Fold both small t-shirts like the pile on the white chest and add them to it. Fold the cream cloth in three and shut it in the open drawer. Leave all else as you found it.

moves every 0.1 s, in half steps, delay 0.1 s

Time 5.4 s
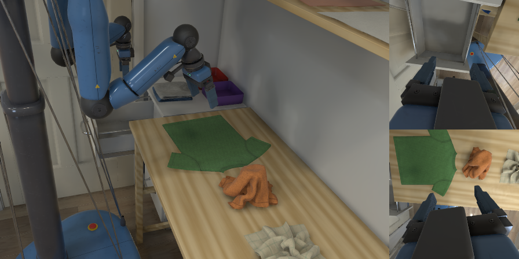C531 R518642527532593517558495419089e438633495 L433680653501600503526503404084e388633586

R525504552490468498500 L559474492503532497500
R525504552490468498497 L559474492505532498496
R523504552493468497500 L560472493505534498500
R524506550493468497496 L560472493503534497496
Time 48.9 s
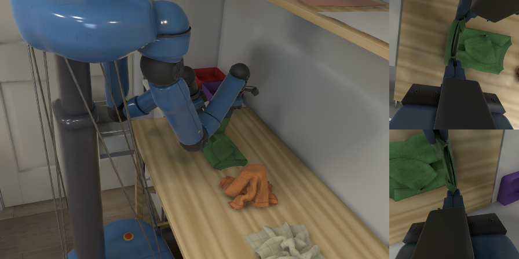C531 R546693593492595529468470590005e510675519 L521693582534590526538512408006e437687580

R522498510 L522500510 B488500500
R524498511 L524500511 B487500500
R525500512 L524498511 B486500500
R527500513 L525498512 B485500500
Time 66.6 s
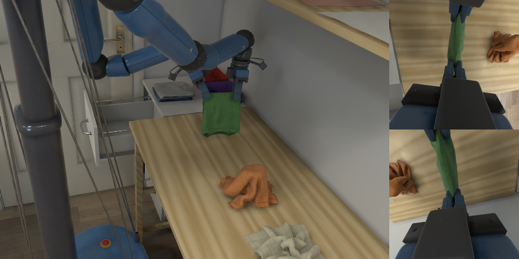C531 R552667584499600494487506599009e503604525 L524666581547588497506494400008e420636569

R504486506504530501500 L502488535507528505500
R503488508504528501500 L504488536507528505500
R503490508506528502500 L505488536507528505500
R503490508506530502500 L506490534507526505500
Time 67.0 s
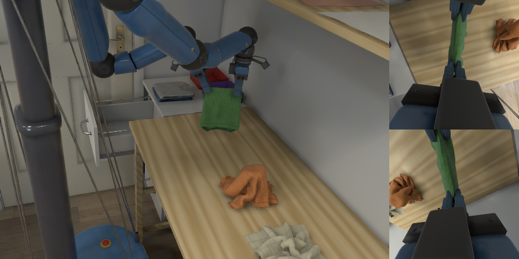C531 R553664586497600499509502600009e504603525 L525663589543590492484498401008e426636572

R504490506506530500500 L508490535507526505500
R505488508506530500500 L512490537507528503500
R503490508506528500500 L513492535509528504500
R505490508506528500500 L513492535509526504500
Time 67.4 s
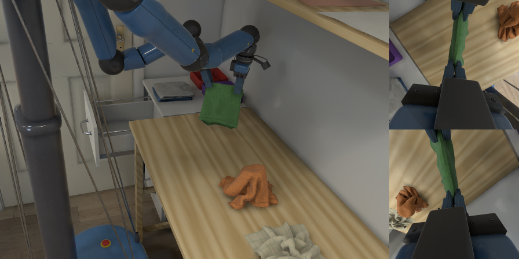C531 R554662588496600504532497595009e504604524 L527661597538592488464503407008e433634576

R505492508506530500500 L514492535507526503500
R505490510507530498500 L517492534507526503500
R505492510507530498500 L519492535510526502500
R505494510507528498500 L521492536510528502500
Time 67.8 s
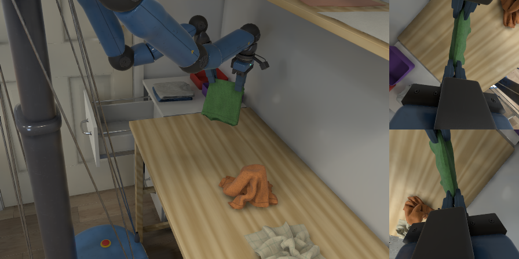C531 R555660590499599510552492585009e504605523 L531660605534593486445507417007e441631581

R505494510507528498500 L521494536510528502500
R506494513507530498500 L523494536511526500500
R506494513505530498500 L525496535511526500500
R506494513506528496500 L526496533511526500500
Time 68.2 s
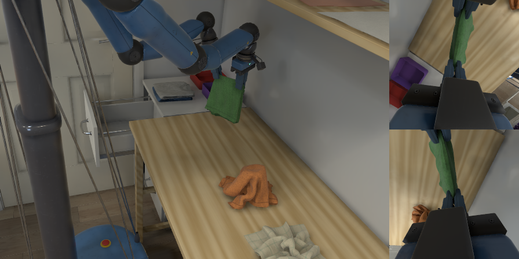C531 R556659593503599515570487571009e503606523 L536659613530594487429513431007e449627586

R507494515506528496500 L528496534509526499500
R507494515506528496500 L528496532509526499500
R507496515507528494500 L530496533511526498500
R507498515507528494500 L531496531512524496500
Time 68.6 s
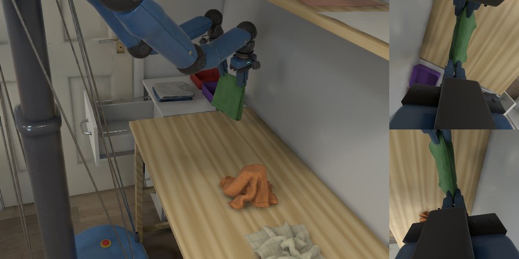C531 R558658596510598518582482554008e502606523 L542658620528595487416518448007e456622591

R506496517506528496500 L530498528510522497500
R507496515504524495500 L527498525508520497500
R507498511503518497500 L520498520508516497500
R503500508503512499500 L514500514505512498500
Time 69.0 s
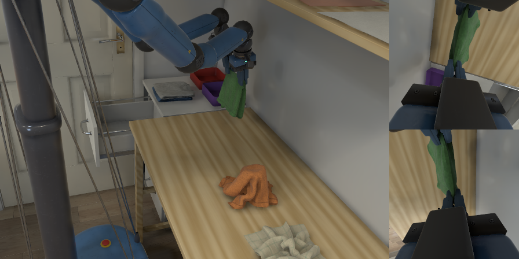C531 R560658600517597519590477536008e501606525 L549658626528595489410523464007e463617595

R500498504503506499500 L508498507503506499500
R500498500
hold
hold
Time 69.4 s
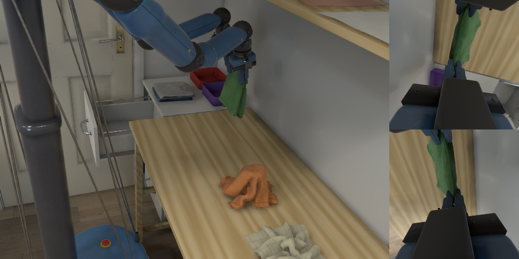C531 R560658601518596520592476532008e501605525 L551658628529595489408524468007e464615596

hold
hold
B500503500
B500511500
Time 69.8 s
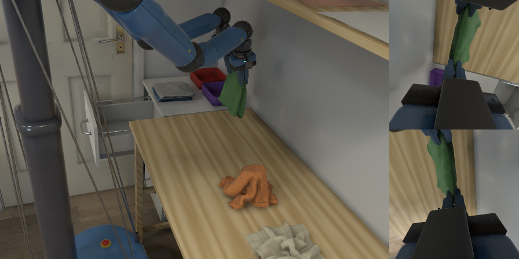C531 R560658601518596520592476533008e501605525 L550658628529595489408524468007e464615596

B499524500
R496498505498502499500 B499536500
B498544500
B498546500
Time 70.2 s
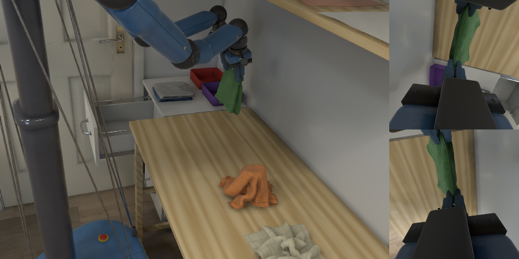C531 R555658610518596520592476532008e497605534 L546658637528595490408524468007e460615604

B498544500
B499538500
B499528500
B500514500
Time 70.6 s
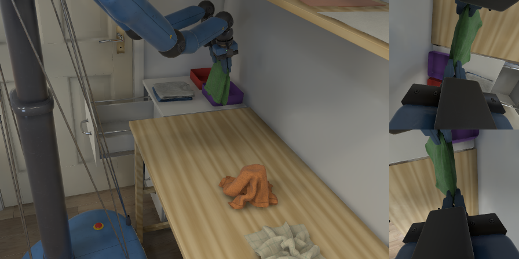C531 R545658629519596519592476532008e487605552 L535658656529595489409524467007e451615622

hold
B500499500
B500501500
B500503500
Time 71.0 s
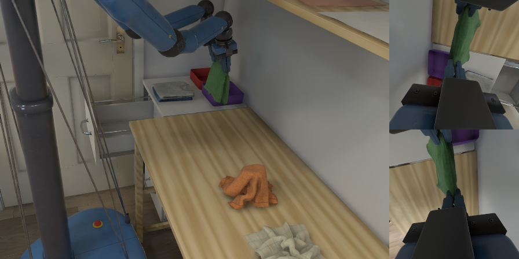C531 R545658629518596519592476532008e486605555 L536658656529595489408524468007e449615625

B500504500
R495500507 B499506500
B499507500
B500507500
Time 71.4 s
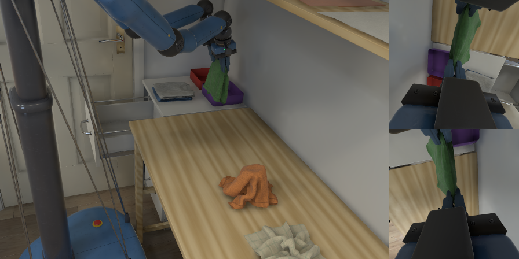C531 R544658632518596519592476532008e485605556 L534658659529595489408524468007e448615626

B500506500
B500507500
B500508500
B500508500
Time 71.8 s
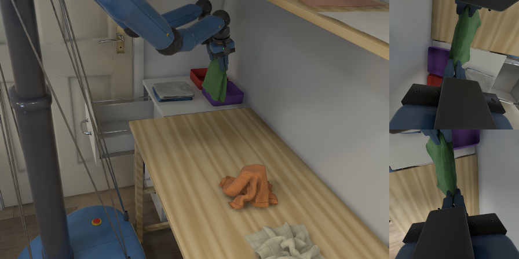C531 R543658634518596519592476532008e483605559 L533658661529595490408524468007e447615629

B499509500
B499510500
B500510500
B500510500
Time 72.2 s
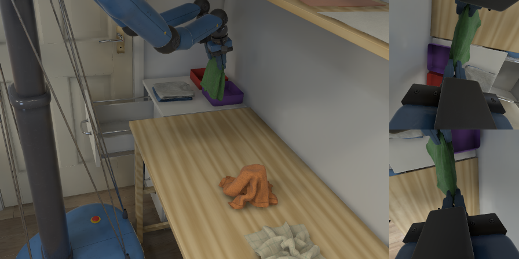C531 R540658638518596519592476532008e481605562 L531658665529595489408524468007e445615633

B500510500
B499510500
B499510500
B500511500
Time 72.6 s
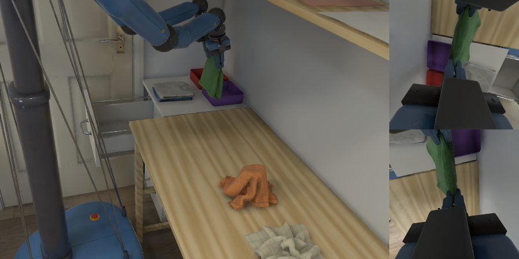C531 R538658642518596519592476532008e479605566 L529658669529595489408524468007e443615637

B500511500
B500510500
B499509500
B500509500
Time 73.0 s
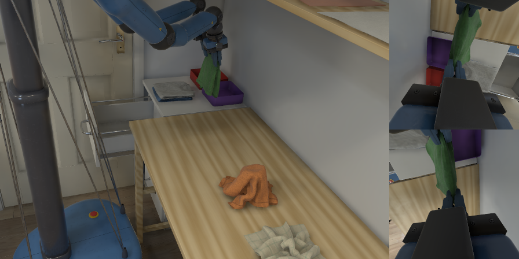C531 R536658646518596519592476532008e477605571 L527658673529595489408524468007e441615641

B500509500
B500509500
B499508500
B499507500
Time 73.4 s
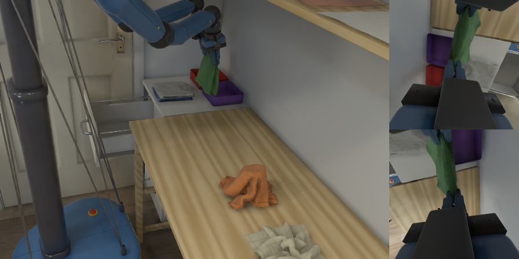C531 R534658650518596519592476532008e475605574 L525658677529595489408524468007e439615645

B500506500
B500506500
B500505500
B500504500
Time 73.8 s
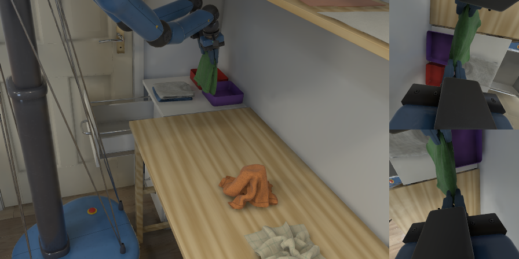C531 R533658652518596519592476532008e474605577 L523658679529595489408524468007e437615647

B500504500
hold
B500502500
hold
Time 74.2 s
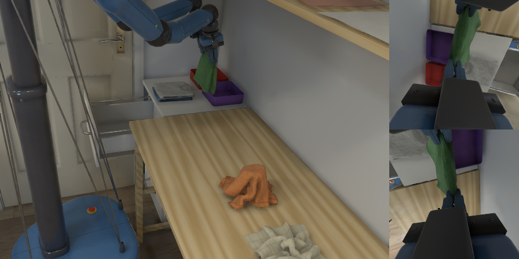C531 R532658654518596519592476532008e473605578 L523658680529595489408524468007e437615649

hold
hold
hold
hold
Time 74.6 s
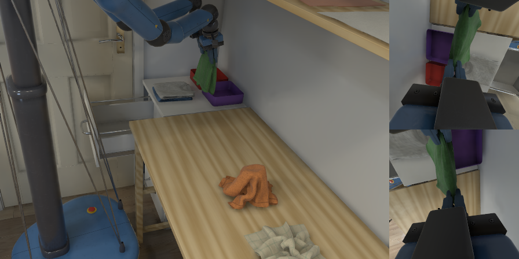C531 R532658654518596519592476532008e473605579 L523658680529595489408524468007e437615649

hold
hold
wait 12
L500498500
Re500512500 Le502512501
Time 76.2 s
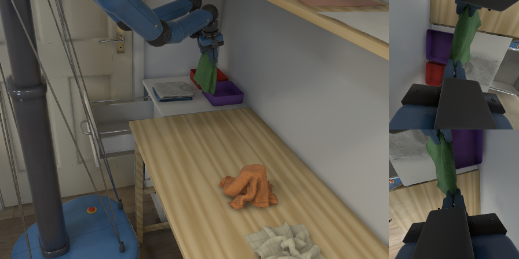C531 R532658654518596519592476532008e473605579 L523658680529595489408524468007e437615649

R500496500e502522501 Le504520501
R500496500e501526503 L498498499e504524501
Re501526503 Le505524504
Re503530503 L500498500e507528505
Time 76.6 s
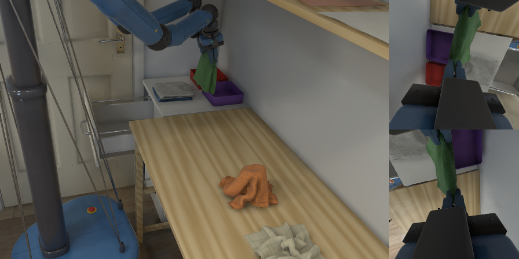C531 R532658654518596519592476532008e473609579 L523658680529595489408524468007e437619649

Re503532503 Le509530505
Re504532506 Le509530505
Re504532506 Le509530505
Re504530506 Le509530505
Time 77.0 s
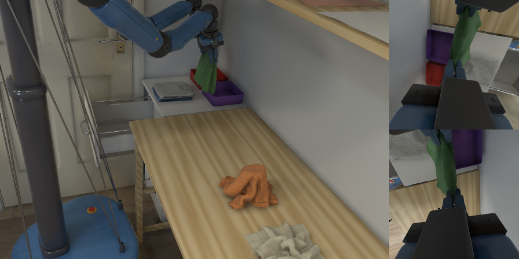C531 R532658654518596519592476532008e474616580 L523658680529595489409524468007e439625650

Re504528506 Le509526505
Re504524506 Le509522505
R500500500e503520503 Le507518505
Re503514503 L498500499e505514504
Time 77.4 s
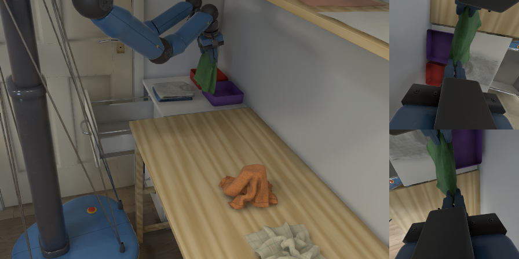C531 R532658654518596519592476532008e475622581 L523658680529595489409524468007e441631651

Le504510501
L500500500
hold
hold
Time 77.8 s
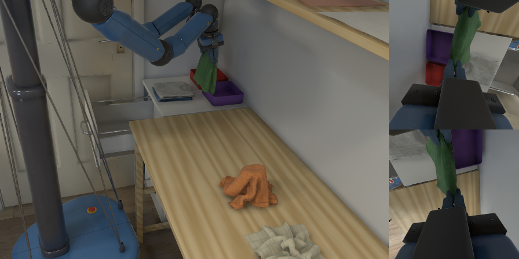C531 R532658654518596519592476532008e475625581 L523658680529595489408524468007e442634652

hold
R497500501 L497502503
R495500513503500499500 L494502515503500499500
R491498529506500496500 L492500531504500495500
R487500544508498495500 L487500546505500493500
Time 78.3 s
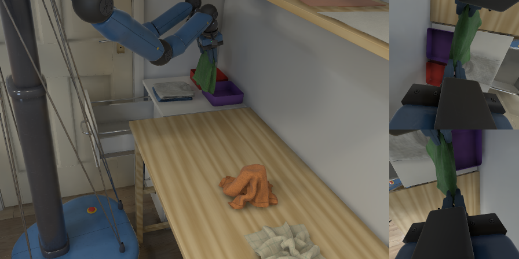C531 R532658656519596521591475532008e475624582 L522658683530595490409525468007e441634652

R483500556510498495500 L482502558507500494500
R479500561510500495500 L481502561507500494500
R479502561511498493500 L479502561505500493500
R481502557513498494500 L481504557505500493500
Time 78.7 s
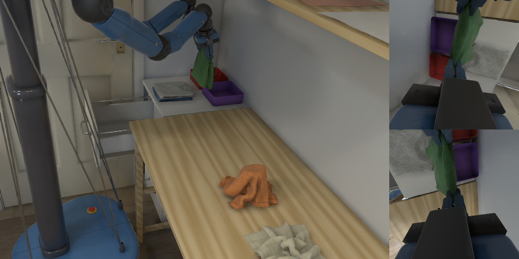C531 R528659668522594527590469532008e473621586 L519658695534594494410531469007e438634656

R481502550510498495500 L481506550507500494500
R481504544510498495500 L480506546507498494500
R483504539510500495500 L481506540505498493500
R483506534508498497500 L483508534504500495500
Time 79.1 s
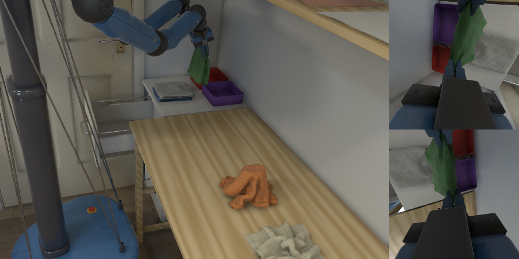C531 R524660679525590535588464530008e470619590 L514660706539592497412536469007e434635660

R485508528506498496500 L484510530503500497500
R487510523506500496500 L484510524503500497500
R487510517505500498500 L487510518503500497500
R489510511 L489512513503500497500
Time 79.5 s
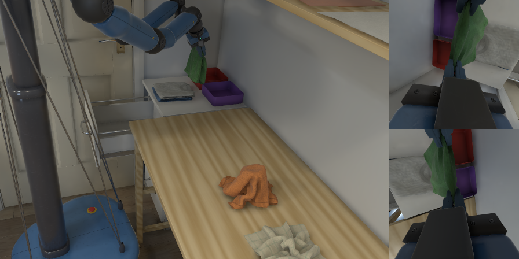C531 R520662686527588539587460530008e468617592 L511662713542591499413539470007e431636662

R492510505503500499500 L491512507
R496508500 L495508502
R496508499 L497506501
L497504501
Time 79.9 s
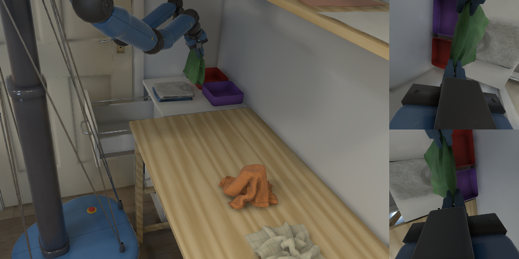C531 R519664687527587540586459530008e467618592 L510664714543590500414541470007e429637662

hold
hold
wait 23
R503514499 L502516501
R504530500 L504530501
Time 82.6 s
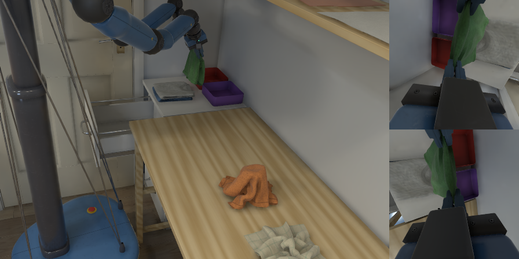C531 R519665687527587540586459530008e466618592 L509665714543591500413541470007e429637662

R503532499 L502532501
R497526497 L496528499
R489522494 L488522498
R483516494501500498500 L482516495501498498500
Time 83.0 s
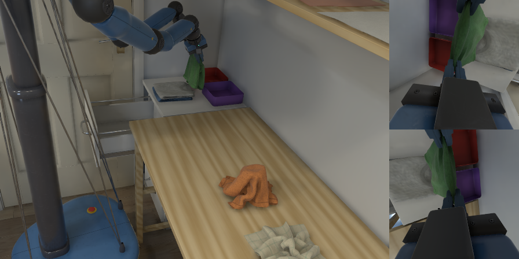C531 R519671687527588540587460530008e466618592 L510671714542591500413540471007e428638661

R479512492501500496500 L479512492501500496500
R475508488501500496500 L473508492503500497500
R467506485501500496500 L466506489503500497500
R461506485502500494500 L461506485502500494500
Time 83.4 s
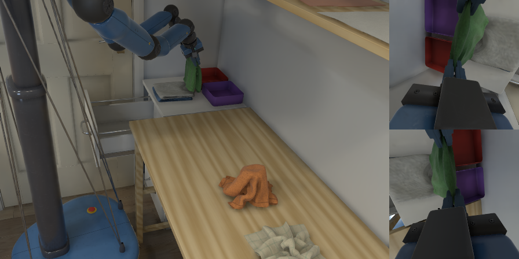C531 R514674685529587541586458530008e463624589 L505675712544590500414542470007e424643658

R459508484503500493500 L459508484503500493500
R459512484503500493500 L456512486503500493500
R459516484502500494500 L458516486503500493500
R461518485503502493500 L460520487503500493500
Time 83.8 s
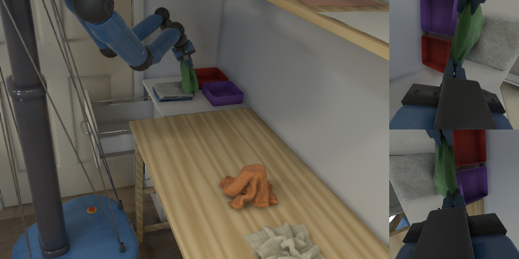C531 R505677682533585542584453529008e456633584 L496677709548588502416547471007e415649653

R464520487503502493500 L464522488505500493500
R468522488502500494500 L468520488504500495500
R476518491502500494500 L476516491502500494500
R484512492 L482514495
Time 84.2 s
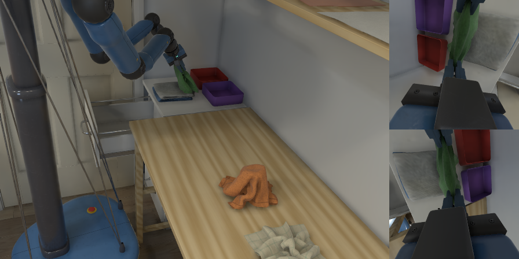C531 R497681680537582543581449528008e450639579 L488681706552585503419551472007e407654646

R493506497 L490508498
L498502499
hold
hold
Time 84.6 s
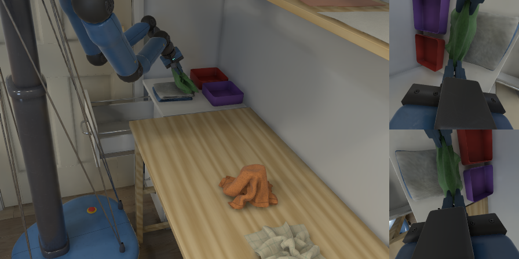C531 R495683679538581544581447528008e448641577 L486683706554584503419553473007e404655644

hold
R499498497
hold
hold
hold
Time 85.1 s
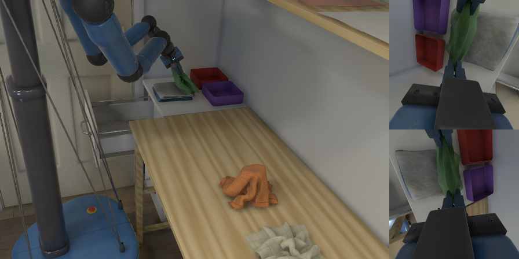C531 R495683679538582544581448528008e448641577 L486683706554584503419552473007e405655644

R494504498501500496500 L492504499501500496500
R487508495502500494500 L486508497502500494500
R478512490502500494500 L479512492502498494500
R475516488505500493500 L474518490505498493500
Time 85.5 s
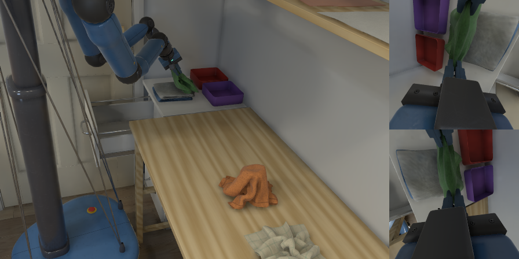C531 R493685678540580544579445527008e447642576 L484685705556583504421555473007e403656643

R474522490505500491500 L473522492505500491500
R474522490504500491500 L473524492504500491500
R476524491504498491500 L475526493503500493500
R476528491505498491500 L478528491503500493500
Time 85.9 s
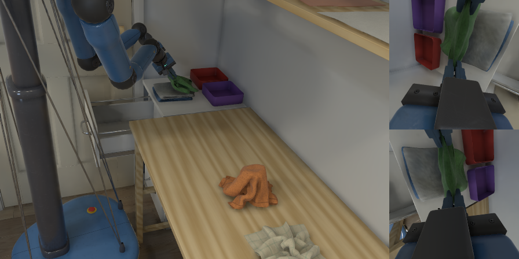C531 R487690676545576547576440526008e443646571 L478690703561579506425560474007e396658637

R478530491505500491500 L479530494504500491500
R480532490505498493500 L481530495504500491500
R482532491505498493500 L481532493505498491500
R484532492505498491500 L483534494505498493500
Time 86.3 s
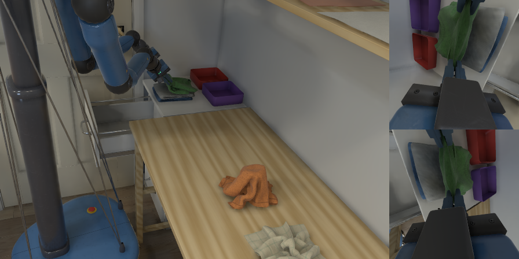C531 R483697674548572550572435525008e440649567 L473696701566575508429566476007e391659631

R487532495505498491500 L486532497503500493500
R489530496505498493500 L490528498503500493500
R493524495 L494522500502500494500
R495516496503500497500 L496516499
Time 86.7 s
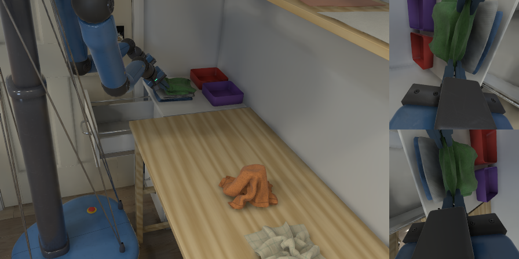C531 R480703674551568553568430523008e438650565 L470703700570571509432570477007e388660627

R497508497 L498510499
R499504497
hold
L499498502
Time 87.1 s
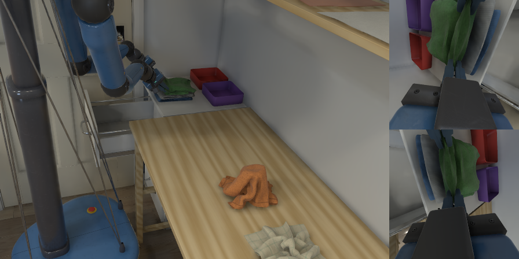C531 R479705673552566554567429523008e437651564 L470705700571570509433570477007e388660626

L499500502
R496502499501498503500 L496502500
R493506497501496503500 L494506500
R493506495501496503500 L494506498501498503500
R495506496501498503500 L494504498
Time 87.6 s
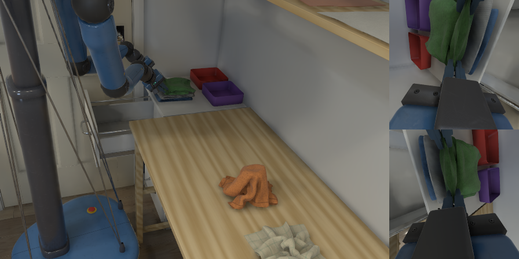C531 R478706673550567555567430523008e437651563 L469706700570571509433570477007e388660626

hold
R499502497
hold
L499500502
R501500498500498500512 L499500502500500500513
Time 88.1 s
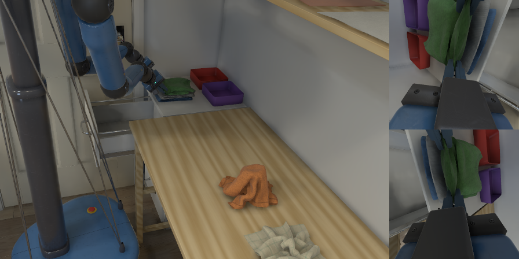C531 R478706673549567556568430523008e437651562 L468707700570571510432570477007e387660625

R503498499 L501498503
R504498500500500500526 L505494504500500500527
R506496500 L507492503
R507492503 L509492504
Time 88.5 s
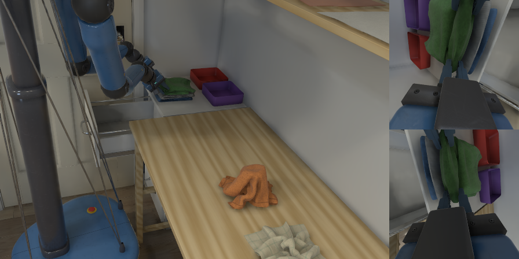C531 R478706673549567556568430524030e438651562 L469706700570571509432570477022e387660625

R507492503 L507492503
R506494502 L506494502
L503496499
R501496498 L499498497
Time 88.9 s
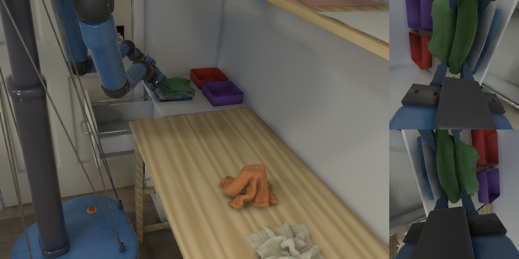C531 R480705673549567556568430524034e438651563 L470705701570571509432570477034e388660627

R495494492500500504500 L491496496
R489492485501498509500 L481492493
R483486477500496511500 L474486490
R481480471499496513503 L472482489499500502503
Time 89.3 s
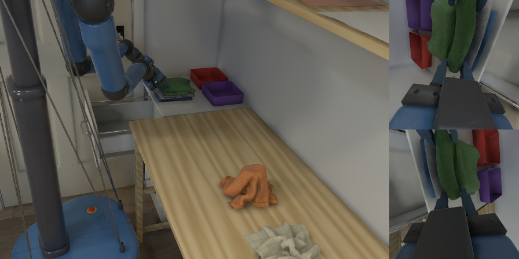C531 R478703671545569557571433524034e438652560 L468703700570571509432570477034e387660625

R483478470498498512500 L475480488499500504500
R490476470496500511500 L478476490499500504500
R497472473495502509500 L486472491497500507500
R504470474491502507500 L493470491496500509500
